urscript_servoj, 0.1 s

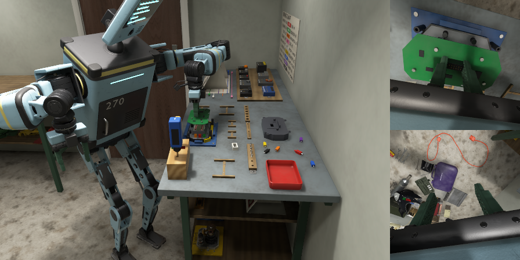R joints 126 84 -91 131 -83 96 -123, 352 -376 144, 1 0 -100, 17 99 0, 70. L joints 126 57 -98 137 -85 86 -65, 350 219 114, 0 0 -100, -59 81 0, 27. Torso joints 421. Base. Camera 1211 -695 650, -62 65 -44, 74 68 -4
servoj([2.1929, 1.4703, -1.5914, 2.2871, -1.4519, 1.6745, -2.1485]) # right
rq_move(93) # right
servoj([2.1994, 0.9953, -1.7124, 2.3889, -1.4913, 1.5074, -1.1298]) # left
rq_move(193) # left
set_torso([0.421])
set_base([0.000, 0.000, 0.0000])

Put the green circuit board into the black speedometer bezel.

servoj([2.1970, 1.4710, -1.5878, 2.2874, -1.4486, 1.6782, -2.1484]) # right
servoj([2.1402, 1.0062, -1.7586, 2.4040, -1.5906, 1.4585, -1.1201]) # left
rq_move(255) # left
set_torso([0.420])
set_base([0.000, 0.000, 0.0001])
